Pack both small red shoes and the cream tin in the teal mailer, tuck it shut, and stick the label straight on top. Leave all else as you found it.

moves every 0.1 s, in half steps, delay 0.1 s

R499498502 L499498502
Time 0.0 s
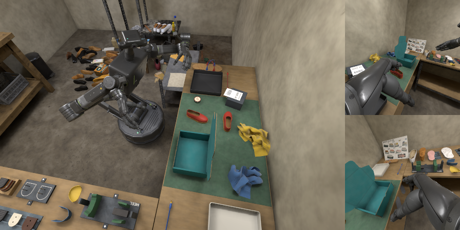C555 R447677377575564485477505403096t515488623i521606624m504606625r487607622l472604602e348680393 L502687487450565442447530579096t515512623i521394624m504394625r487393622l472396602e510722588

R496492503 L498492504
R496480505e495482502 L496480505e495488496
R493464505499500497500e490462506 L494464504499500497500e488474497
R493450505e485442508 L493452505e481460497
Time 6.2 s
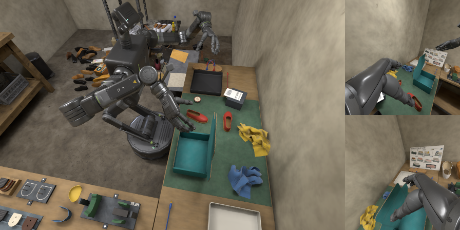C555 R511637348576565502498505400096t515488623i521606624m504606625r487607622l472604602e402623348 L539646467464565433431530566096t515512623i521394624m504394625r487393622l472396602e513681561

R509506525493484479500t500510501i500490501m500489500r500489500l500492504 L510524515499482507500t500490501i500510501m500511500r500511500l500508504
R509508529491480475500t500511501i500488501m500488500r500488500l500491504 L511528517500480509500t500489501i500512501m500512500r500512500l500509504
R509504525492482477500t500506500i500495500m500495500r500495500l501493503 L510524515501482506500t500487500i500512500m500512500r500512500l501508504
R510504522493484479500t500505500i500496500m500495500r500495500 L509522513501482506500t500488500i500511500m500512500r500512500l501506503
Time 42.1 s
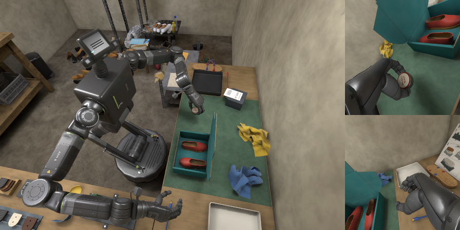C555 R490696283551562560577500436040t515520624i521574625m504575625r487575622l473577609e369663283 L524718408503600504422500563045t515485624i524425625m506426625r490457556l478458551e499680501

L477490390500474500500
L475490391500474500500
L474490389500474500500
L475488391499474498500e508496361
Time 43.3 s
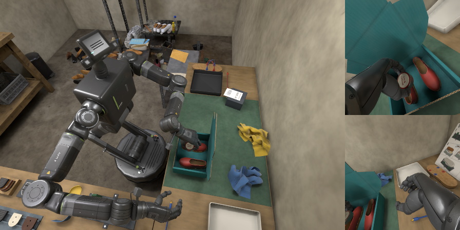C555 R490696283551562560577500436040t515520624i521574625m504575625r487575622l473577609e369663283 L511713349501600506402499519045t515485624i524425625m506426625r490457556l478458551e497675430

Le500498497
hold
L500498503500500500500
hold
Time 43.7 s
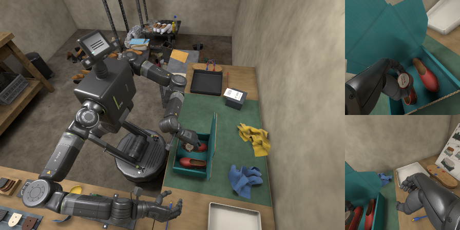C555 R490696283551562560577500436040t515520624i521574625m504575625r487575622l473577609e369663283 L511713349501600505402500519045t515485624i524425625m506426625r490457556l478458551e498675430

hold
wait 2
L499498506
hold
L498496504
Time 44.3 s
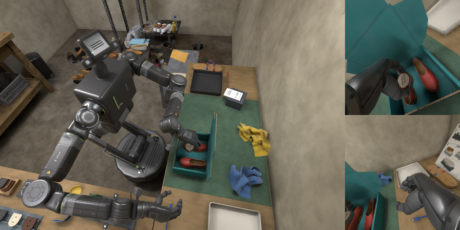C555 R490696283551562560577500436040t515520624i521574625m504575625r487575622l473577609e369663283 L511713349501600505402500519045t515485624i524425625m506426625r490457556l478458551e498675430

hold
hold
Lt500482497
L500504503
L498518504e500494500
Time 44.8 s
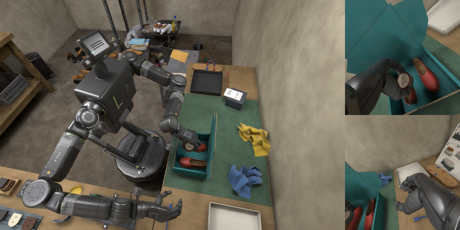C555 R490696283551562560577500436040t515520624i521574625m504575625r487575622l473577609e369663283 L511713349501600505402500519045t515485624i524425625m506426625r490457556l478458551e498675430

L496536505e503488500
L495552506e504492505
L493566508e500508503
L495564506
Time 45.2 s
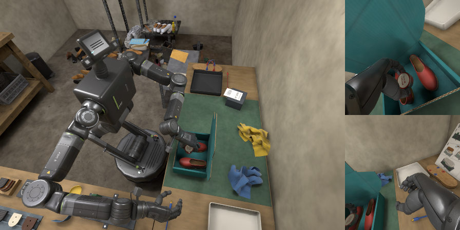C555 R490696283551562560577500436040t515520624i521574625m504575625r487575622l473577609e369663283 L511724350501600505402500519045t515485624i524425625m506425625r490457556l478458551e498675431

L496558505
L498546504e490538500
L499530506
L500516510
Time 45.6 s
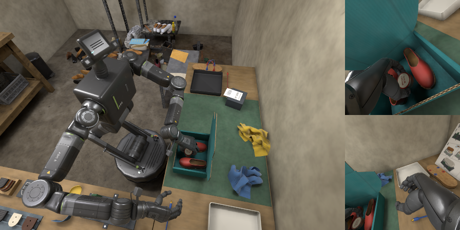C555 R490696283551562560577500436040t515520624i521574625m504575625r487575622l473577609e369663283 L510734350501600505402500519045t515485624i524425625m506425625r490457556l478458551e497681432

hold
L497500492
L495502484
L495504494
